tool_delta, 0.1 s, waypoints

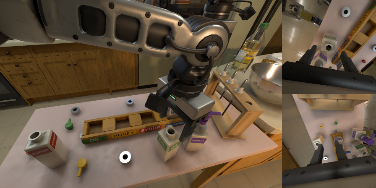R 206 169 389, 0 100 0, 21 0 -98, 34. L 84 261 186, 0 100 0, -48 0 88, 72. Base. Camera 424, 0 64 77, 100 0 0

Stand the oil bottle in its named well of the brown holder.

R499500500500499500500 L500499504 B500500500
